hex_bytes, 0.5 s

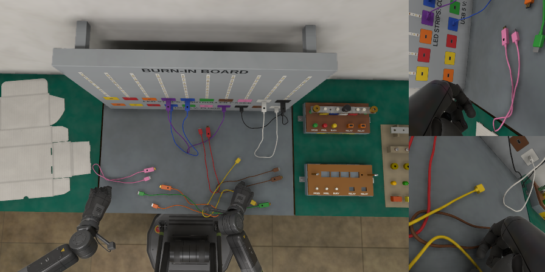R 161 1278 -82, 20 98 -6, 32 -1 95, 7, tips 17 31 107, 18 62 108, 6 43 74, -10 41 66, -22 40 59. L -395 1165 -78, -46 82 34, -59 0 -81, 17, tips 17 -25 106, 17 -69 108, 6 -43 74, -10 -40 66, -22 -39 60. Base. Camera 1275, 1 99 13, 100 -1 0

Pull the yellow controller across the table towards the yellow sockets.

804802806800800800F767FE8247FC8067EB8048047FC80F802800808804800805800800800800800800D2F800800800800800800800800800800800800800800800800800800
